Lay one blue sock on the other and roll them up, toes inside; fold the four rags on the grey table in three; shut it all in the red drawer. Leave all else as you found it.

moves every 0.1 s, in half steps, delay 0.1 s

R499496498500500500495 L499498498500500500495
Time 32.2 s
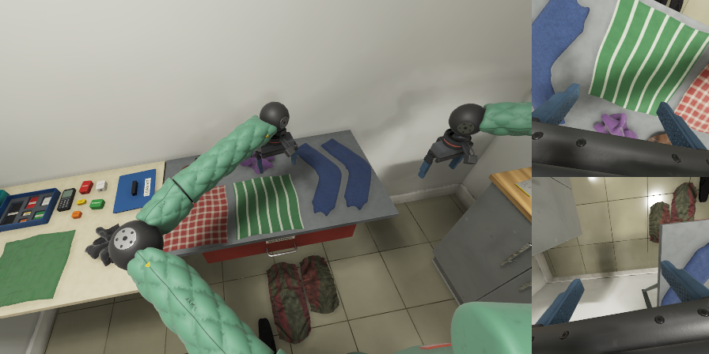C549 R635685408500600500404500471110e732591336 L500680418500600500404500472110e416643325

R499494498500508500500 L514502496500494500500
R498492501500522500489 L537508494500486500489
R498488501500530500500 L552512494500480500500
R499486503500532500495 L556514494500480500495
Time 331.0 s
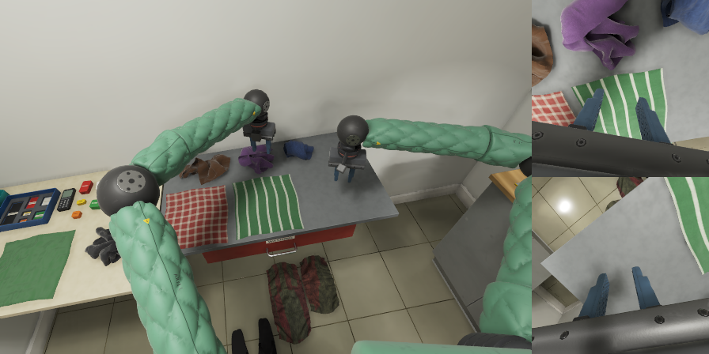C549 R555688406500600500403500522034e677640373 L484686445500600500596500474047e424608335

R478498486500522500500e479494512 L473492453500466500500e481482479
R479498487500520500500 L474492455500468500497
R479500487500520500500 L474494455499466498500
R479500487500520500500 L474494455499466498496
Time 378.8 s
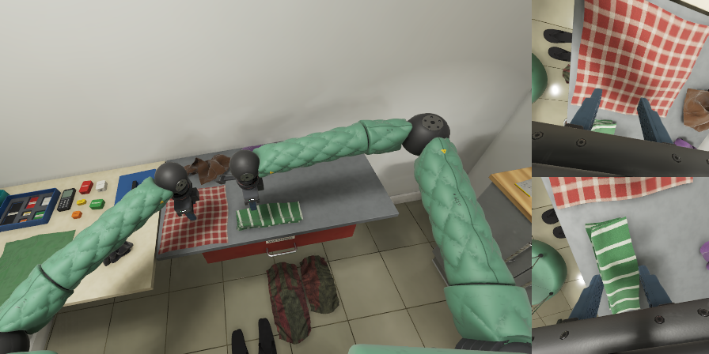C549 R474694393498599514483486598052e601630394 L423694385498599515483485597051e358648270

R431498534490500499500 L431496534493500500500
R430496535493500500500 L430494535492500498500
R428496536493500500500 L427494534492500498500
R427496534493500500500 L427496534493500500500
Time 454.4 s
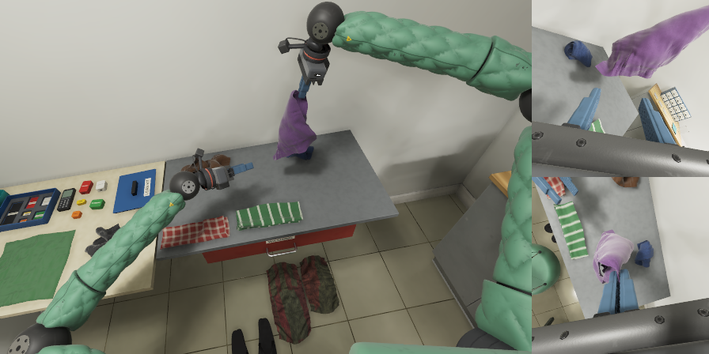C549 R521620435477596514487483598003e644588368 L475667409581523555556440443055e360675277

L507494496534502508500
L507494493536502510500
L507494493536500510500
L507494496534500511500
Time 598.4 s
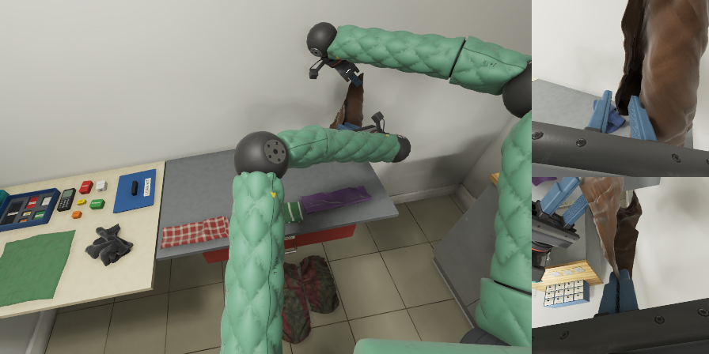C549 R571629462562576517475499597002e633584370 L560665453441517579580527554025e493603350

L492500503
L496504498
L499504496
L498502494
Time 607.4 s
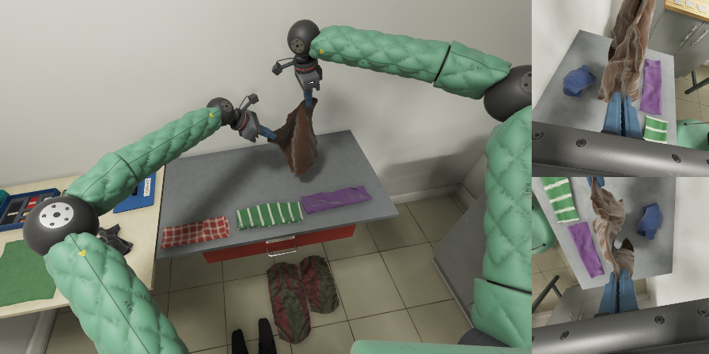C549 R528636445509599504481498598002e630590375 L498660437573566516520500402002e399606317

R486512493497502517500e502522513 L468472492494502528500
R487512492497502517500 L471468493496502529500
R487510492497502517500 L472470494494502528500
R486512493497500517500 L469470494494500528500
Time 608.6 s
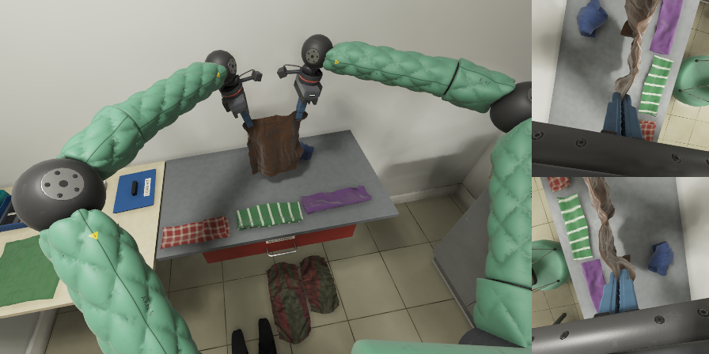C549 R519645441476597496484500599002e640601378 L479644434526597505517500402002e417580313

hold
hold
hold
L501498497
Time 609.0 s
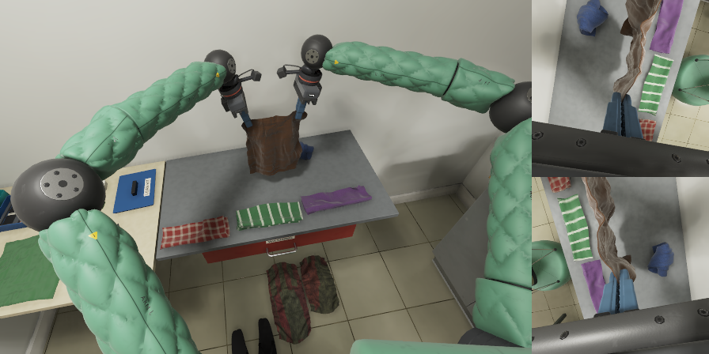C549 R519645441476597496483500599002e641601378 L479644434526597505517500402002e418580313

L499500496500502500500
hold
hold
hold
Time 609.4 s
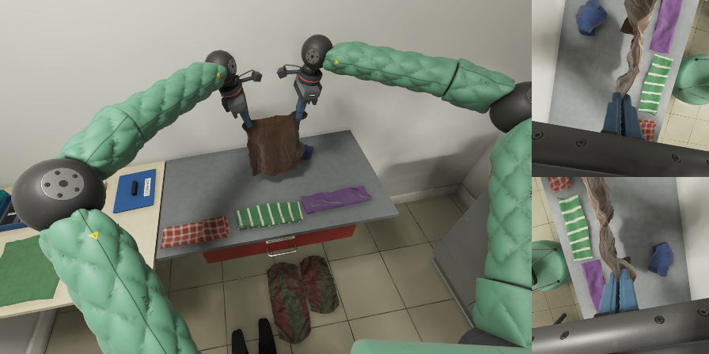C549 R519645441476597496483500599002e641601378 L479645434526597504517500401002e418580313

hold
hold
hold
hold
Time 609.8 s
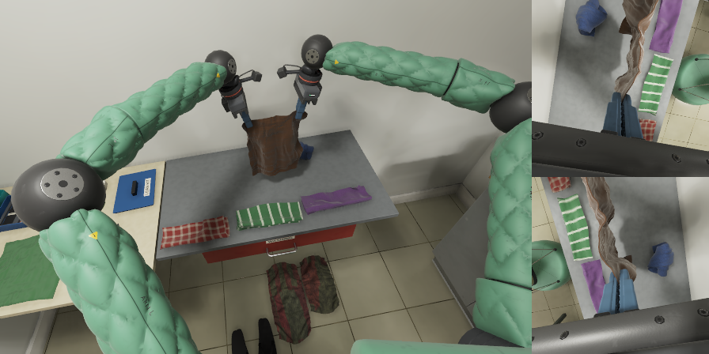C549 R519645441476597496483500599002e641601378 L479645434526597504517500401002e418580313

hold
hold
hold
hold
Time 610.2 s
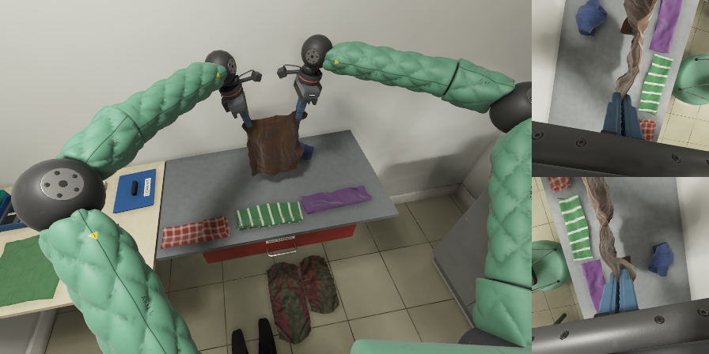C549 R519645441476597496483500599002e641601378 L479645434526597504517500401002e418580313

hold
R484500508504502499500 L481498508505498504500
R469502518511502498500 L463502517509498506500
R461504521513502498500 L457504522511498505500
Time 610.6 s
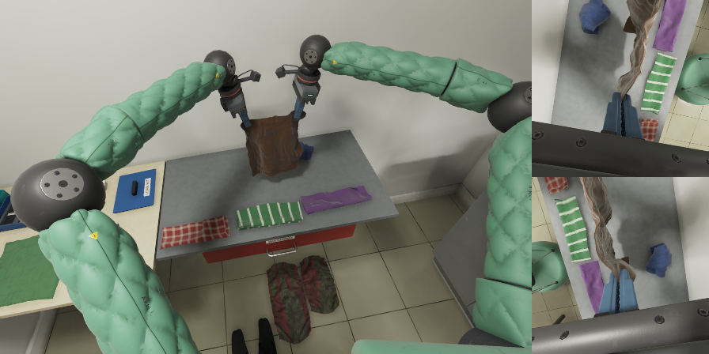C549 R517645443476597499484498599002e639601378 L476645436524597507518503402002e417580313

R462502523513502498500 L455504523511498505500e488532518
R467502522512504499500 L460500522512498507500e483540521
R466502521512504499500 L461502521510498508500e486534519
R467502522512502499500 L460502519510498508500e495524518
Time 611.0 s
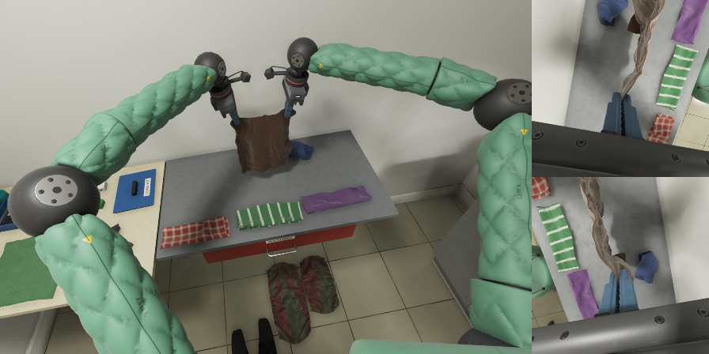C549 R509646448477597508486489598002e632600380 L467646441519597515519511402002e414584313

R465502523513502498500 L458500521512498507500e498518516
R467502522513502498500 L460502522512498507500e500518514
R466500521512502499500 L460502522512498507500e502518518
R467502522512504499500 L460502522512498507500e499522517
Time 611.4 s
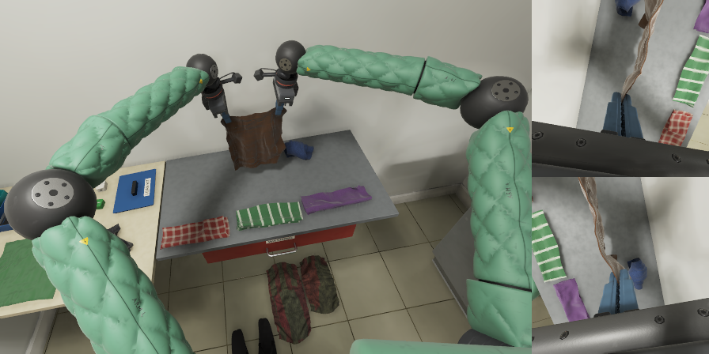C549 R501647454479596516487480597002e624598381 L458647446514596522519519404002e411585312

R468504524512504499500 L462502523512498507500e492532520
R477506527513502501500 L474506527511498505500e490544528
R489510531513502501500 L487512531511498502500e498542533
R498514533513502501500 L495514532511498502500e507532532
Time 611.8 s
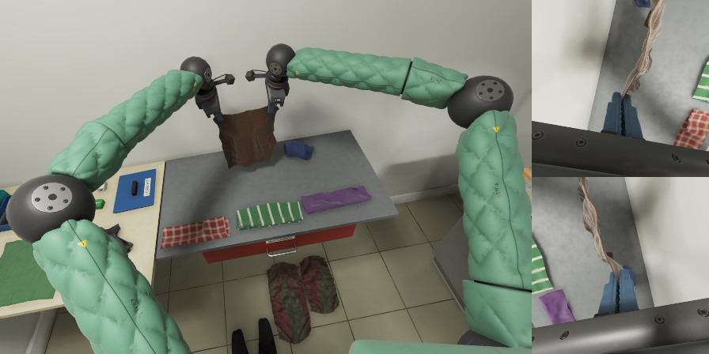C549 R495649460479595525489472595002e617598382 L451649453510595530520528406002e409589313

R499512532513502501500 L499512532512498504500
R499512532513502501500 L497512531512498504500
R497512531511502502500 L494510531512498504500
R495512532511502502500 L495512532512498504500
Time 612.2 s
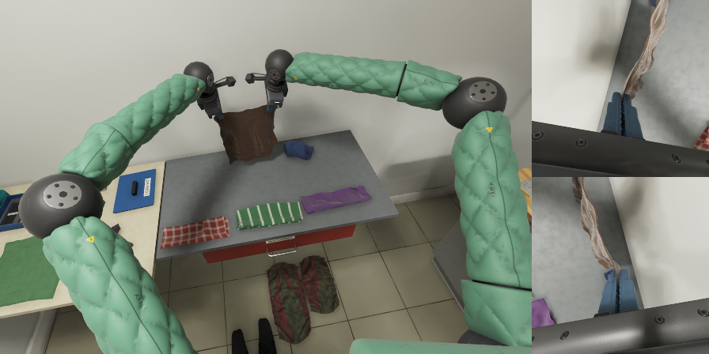C549 R494653468479592534490464593002e615599383 L450653460508592538521536409002e409592316

R495512532513502501500 L495514532511498502500
R495512532513502501500e471516510 L495514532511498502500
R496512529513502501500 L496510529514498503500
R497510531513502501500 L496508529514498503500
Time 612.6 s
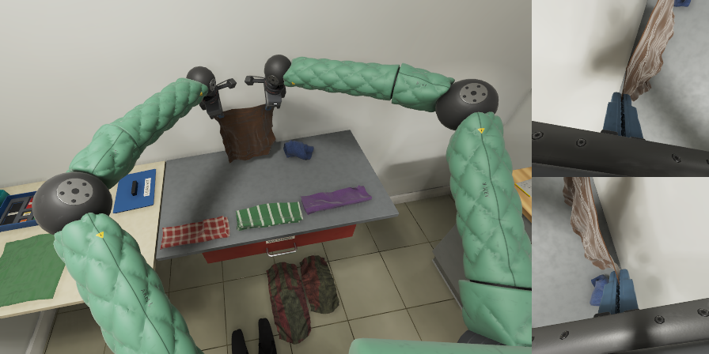C549 R493657475479588542492456590002e612601384 L448657468505589545521544412002e411594319

R497510528511502502500 L496510529511498502500
R499506517 L498506518
hold
hold
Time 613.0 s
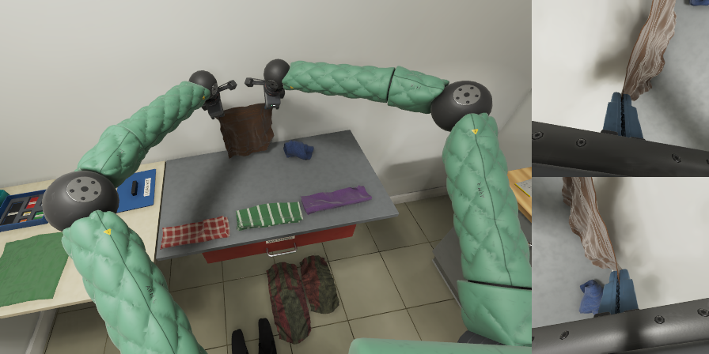C549 R492659481478586547494451587002e611602385 L448659473504586551521549416002e412597322

L501494494
hold
hold
hold
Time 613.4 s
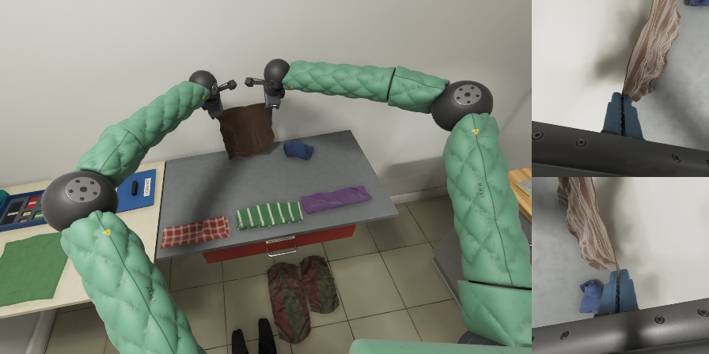C549 R492659480478586547493451587002e611602384 L448659473504586551521549416002e412596322

hold
hold
hold
hold
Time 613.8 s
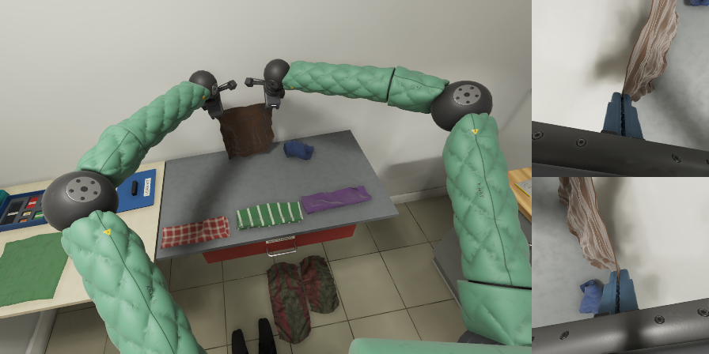C549 R492659480478586547493451587002e611602385 L448659473504586551521549416002e412596322

hold
hold
hold
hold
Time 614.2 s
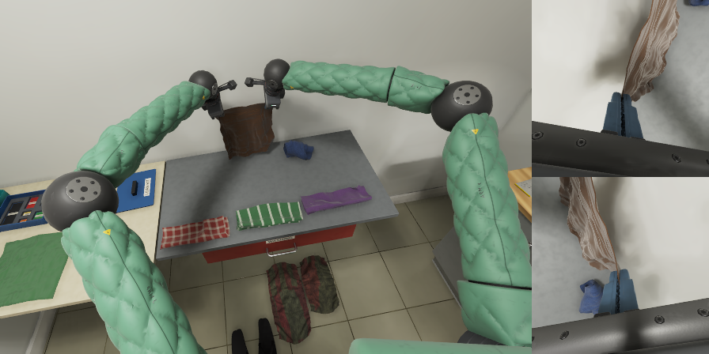C549 R492659480478586547493451587002e611602385 L448659473504586551521549416002e412596322

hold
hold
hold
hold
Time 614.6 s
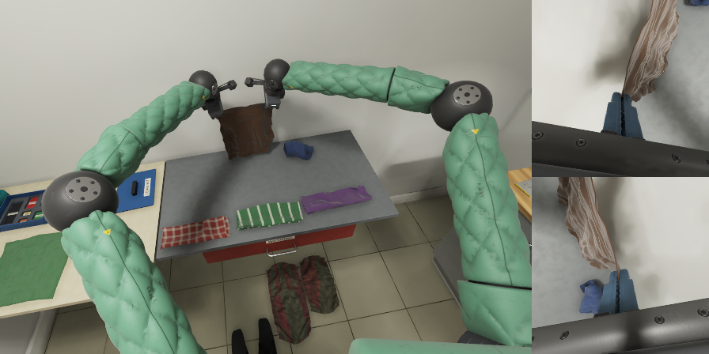C549 R492659480478586547493451587002e611602385 L448659473504586551521549416002e412596322

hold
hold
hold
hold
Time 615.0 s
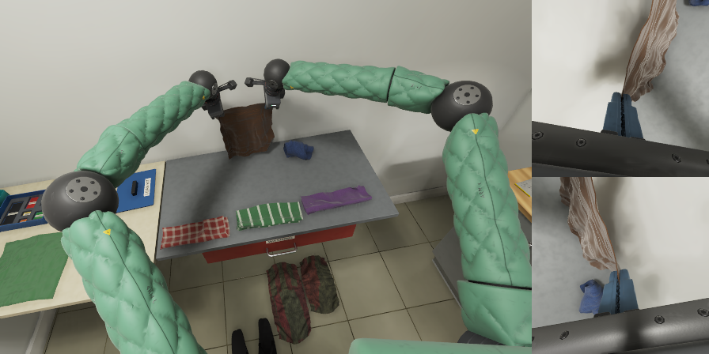C549 R492659480478586547493451587002e611602385 L448659473504586551521549416002e412596322

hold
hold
R502508496 L502508496
R504520495502500499500 L501520494
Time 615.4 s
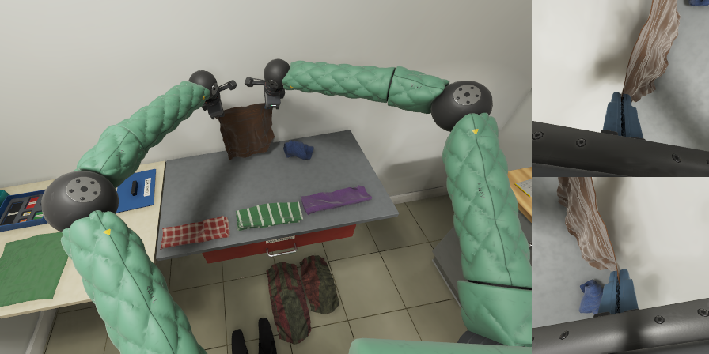C549 R492659480478586547493451587002e611602385 L448659473504586551521549416002e412596322

R505524497 L501526494501500502500e508522519
R504522495 L503524493
R506518487501500502500 L503518486503500501500e492530513
R506516479503500501500 L503516479e477540508
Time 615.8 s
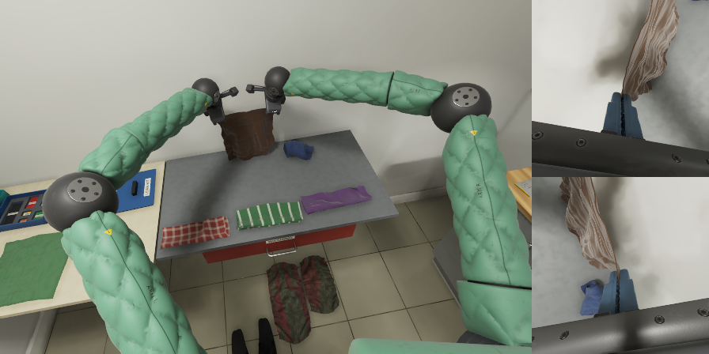C549 R493665480479586547493450587002e611604385 L448665472503586551521550416002e412597322

R503514476503500501500 L503514476503500501500e480532506
R503514476503500501500 L503514476503500501500e492520506
R506516477503500501500 L503516476503500501500
R507516478503502501500 L504516478503500501500
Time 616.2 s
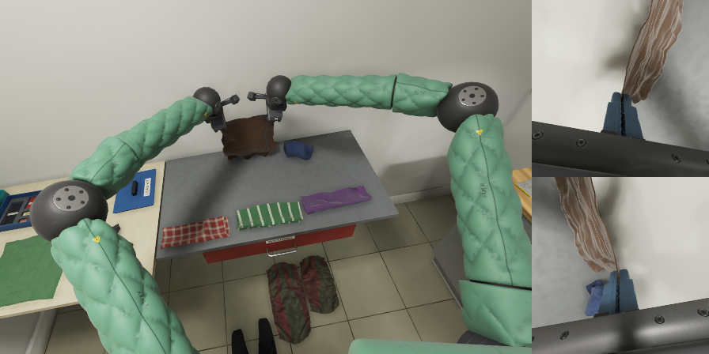C549 R493669475478584549493449585002e615603385 L449669467503585553521551417002e406599319

R507514478 L504514478
R506516477503500501500 L503516476503500501500
R504520473 L504520473e483526504
R506522472503500501500 L504522471503498501500e476538504
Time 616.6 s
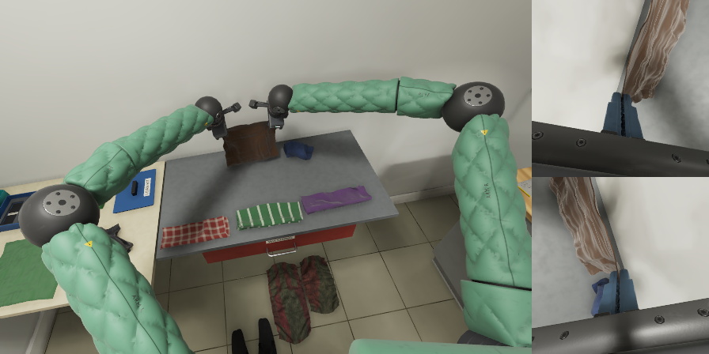C549 R494673470478583551494447585002e617603384 L450673463503584555521553418002e404598316

R507524471503502501500e496506505 L504524471504498502500e479532502
R506526469503502501500 L504524471
R506520469504500499500 L504522471503500501500e482530502
R507522471504500499500 L504522471504500499500e475542502
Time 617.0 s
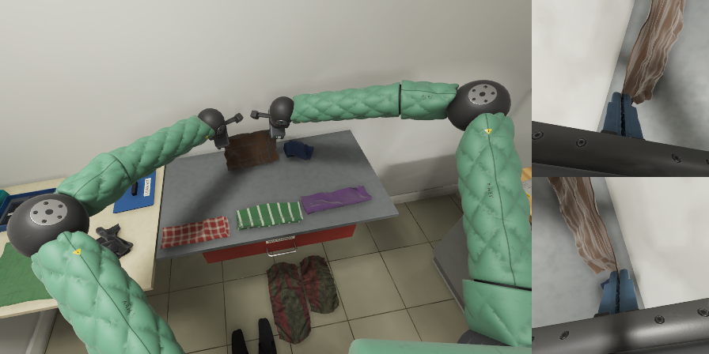C549 R495679464478582553495445584002e619602384 L451679456502583556521555419002e399601313

R507522471504500502500 L504524471504500499500e479534502
R507524471 L504526471503500501500e489522502
R507526471 L504524471
R507526471502502499500 L506524469
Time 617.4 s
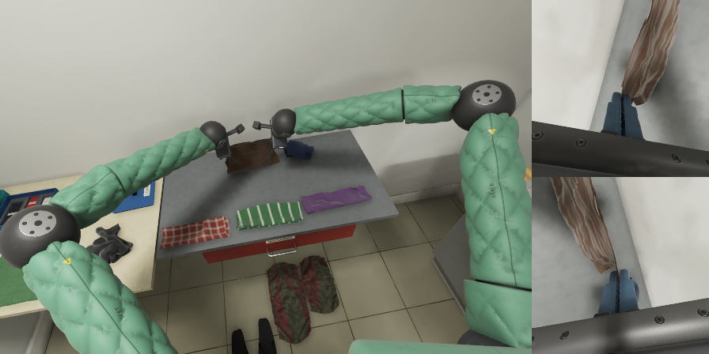C549 R496685458478581554495443582002e622602383 L452685450502581558521557420002e393605310

R507526471 L506526472
R507526471500500500500 L504528471e487532506
R507526471 L504528471e477550506
R506528469 L504526471e481542503
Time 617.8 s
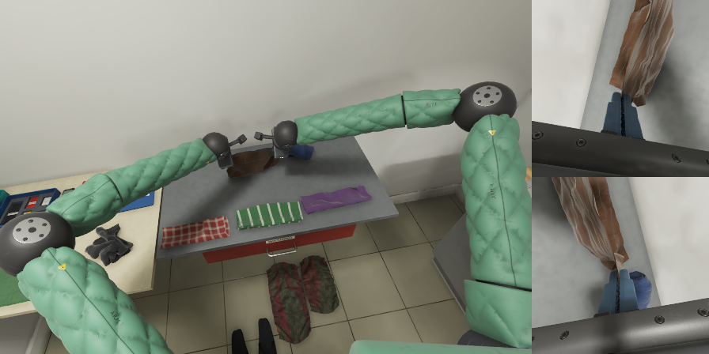C549 R497692452478581555495443582002e623603383 L453692444502581558521557420002e390607308

R506528472 L504528471
R507526471 L504524471
R508524473e491514508 L506526472
R508524476 L505524475
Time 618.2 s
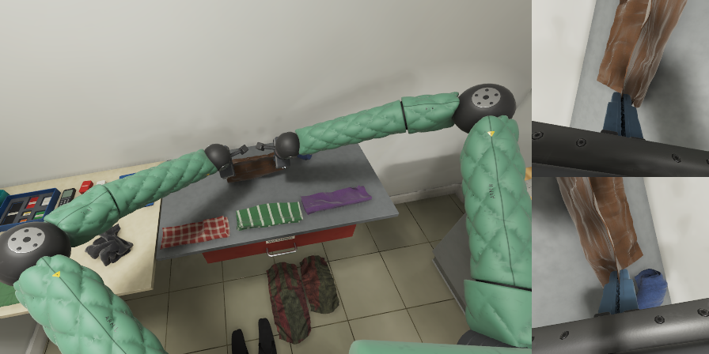C549 R498698446478581555495443582002e624605384 L453698438502581558521557420002e386612306

R506524477497500499500 L503524476498500501500
R507526474 L505526475
R507526474497500499500 L505526475497500499500
R506524477 L503524476
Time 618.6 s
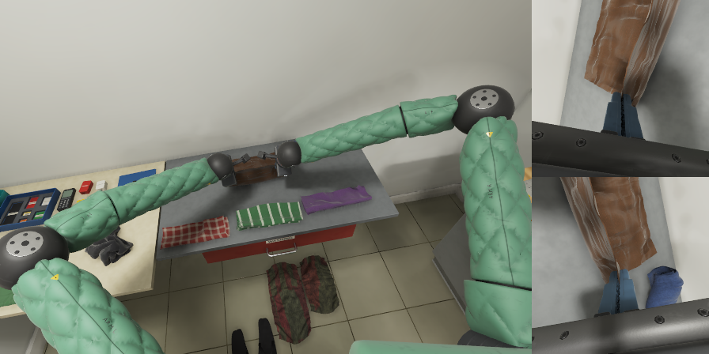C549 R499704440478582554495444583002e624606385 L455704433502582558521556420002e384614305

R505524475497500499500 L502524474497500499500
R506522477e491516508 L503522476
R507520478496498501500e493514507 L503520476496500501500
R506518477493498500500 L503518476493500500500
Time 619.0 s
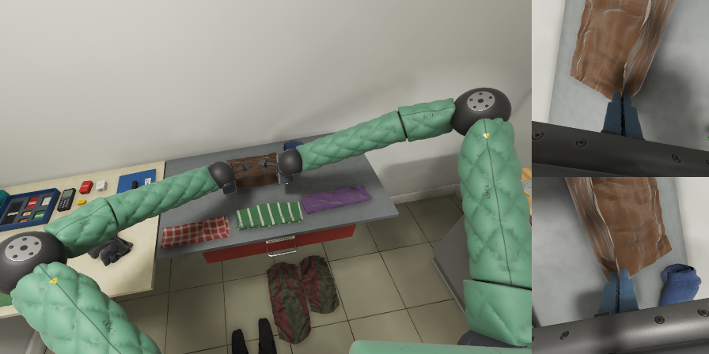C549 R500710435478583552495446584002e624608386 L455710428503583556521554419002e382617303

R507518478492500498500 L504518478493500500500
R507520478493500497500 L504520478493500500500e497528509
R507520478493498497500 L503518479492502498500e493534507
R507518478493498500500 L503518479492502498500e494534509
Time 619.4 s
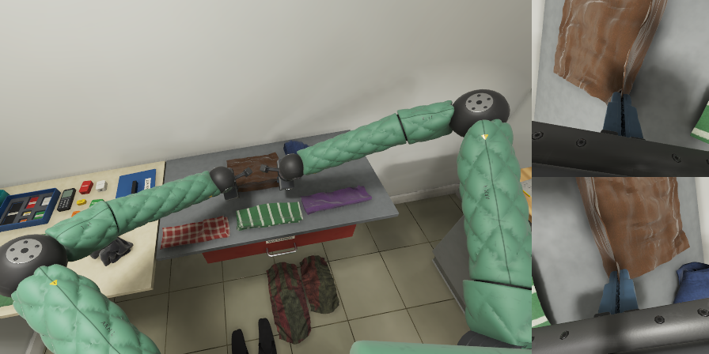C549 R501715431479586547493451587002e624610386 L456715423504586551521549416002e381619303

R507514481493500500500 L504514481493500500500e498526511
R506510484493500497500 L503512483493500500500
R506508484493498497500 L503508483493500500500
R506508487493498500500 L502508484494500499500
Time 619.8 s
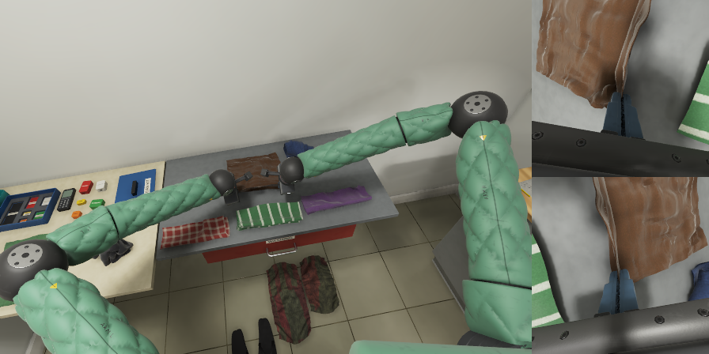C549 R501718427479588542492455589002e624611387 L457719419505588546521544413002e379623303

R506504491496500501500 L502504492496502501500
L501498497
R503498498
hold
L501496497501498502500
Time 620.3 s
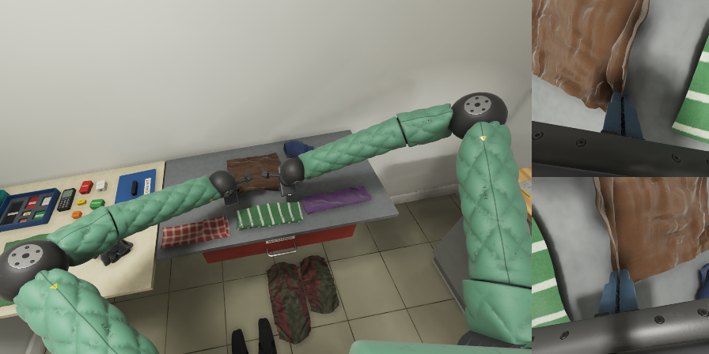C549 R502720425479589540492458590002e625612387 L457720418506590544520542412002e379623303

R502494496506500501500 L501494494506496501500
R503490493511500502500 L502490492511496502500
R503490491513500501500 L502488489514494503500
R504490492513500501500 L506488487514494503500
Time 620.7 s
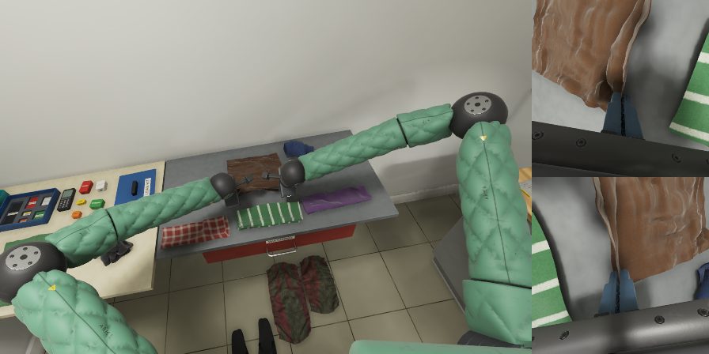C549 R502719425478587543492454589002e625612387 L457719417504588548522546414002e378623301

R503490493514498503500 L506490487512494504500
R503492493514498503500 L505492489514494503500e499506503
R504496488516500502500 L506494487516496502500
R504498485517502503500e499526510 L504496485517498503500
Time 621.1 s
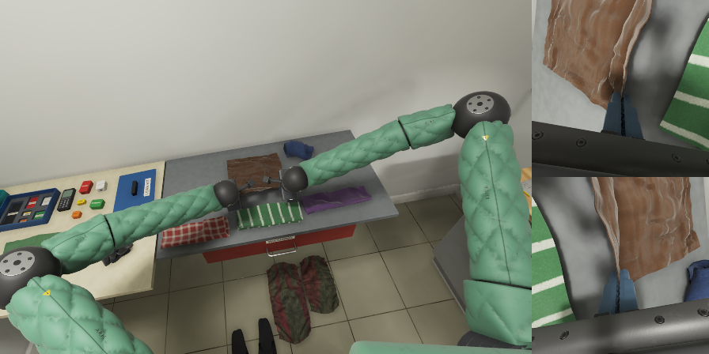C549 R502718423477582551492446583002e626611386 L458718414500582557524555420002e377624299

R503498483518504505500e504540514 L504500485518498505500
R506500487517504503500e503542515 L506500487515498504500
R503506491503500501500 L505506489503500501500
R503510493490498499500 L504510492492502498500
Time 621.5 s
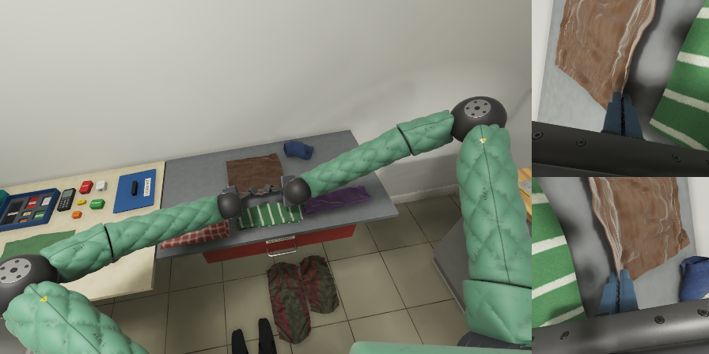C549 R503718420476575562495435576002e627616388 L458718412497575566524565428002e374627297

R502506496490498499500 L502506496492500498500
hold
hold
hold
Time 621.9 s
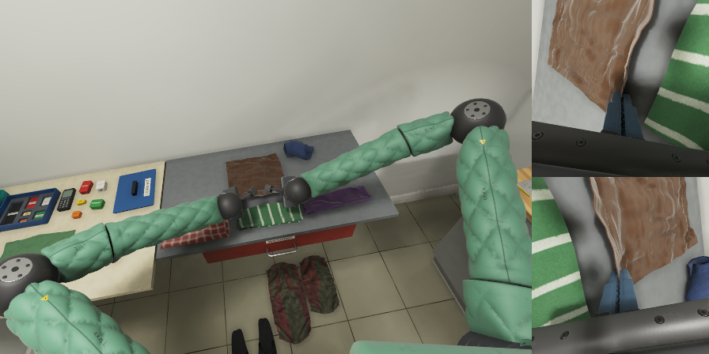C549 R503720420476578558494439579002e628617388 L459720411498578563525561425002e374627297

hold
hold
L503496501
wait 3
R503498498493498497510 L503498498492502498510e511488512
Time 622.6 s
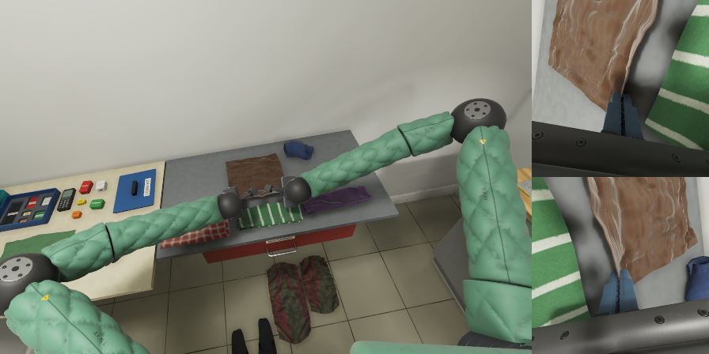C549 R503720420476578558494439579002e628617388 L459720411498578563525561425002e374627298

R503500498485498496507 L502498496483504497507
R502500496483498497500 L502498496483504497500
R502500496483498497504 L504500495483504497500
R502498496482496498500e496500501 L502500496482502498504
